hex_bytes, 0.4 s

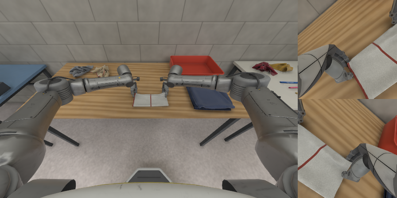R 132 590 566, -4 94 -35, -11 34 93, 30, tips 15 27 134, 24 74 135, 6 73 135, -11 73 131. L -120 588 566, 4 94 -35, -11 -34 -93, 30, tips 15 -27 134, 25 -74 135, 6 -72 135, -11 -72 132. Base. Head 0 49. Camera 623, 0 75 66, 100 0 0

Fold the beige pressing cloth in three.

8058517F17E4807819BD48008008008008008008008008008008008008127AF7F181A7FD801BC48027F37FF800800800800800800800800800800800800800800
